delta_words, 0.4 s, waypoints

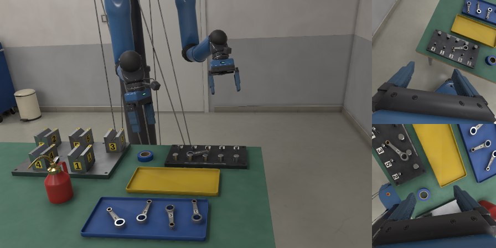R -173 429 1009, 12 97 -19, -38 -13 -91, 94. L 140 382 1219, 8 83 -55, -100 5 -7, 94. Base. Camera 597, -2 40 92, 100 6 0

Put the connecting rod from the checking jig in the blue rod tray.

R right 79 down 21 away 16 tipaway 4 ccw 18 tipright 8 close 40 L left 1 tipaway 0 B500500500
